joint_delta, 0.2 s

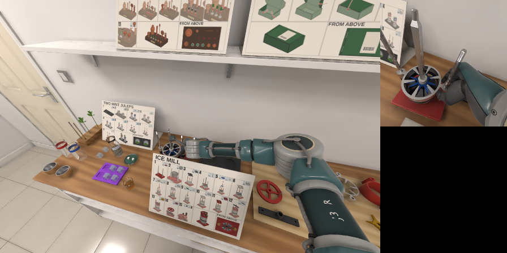R joints 84 9 -113 87 36 -46 117, 572 182 137, 0 42 -91, 100 1 1, 14, tips 15 27 124, 15 66 125, 7 44 65, -10 42 59, -22 41 53. Torso joints 782. Base. Head 14 40. Camera 137 20 713, 74 19 -65, 25 -97 0

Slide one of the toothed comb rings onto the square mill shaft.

R500500500500500501500505t500497500i500503501m500500506r500500504l500499503 B500500500
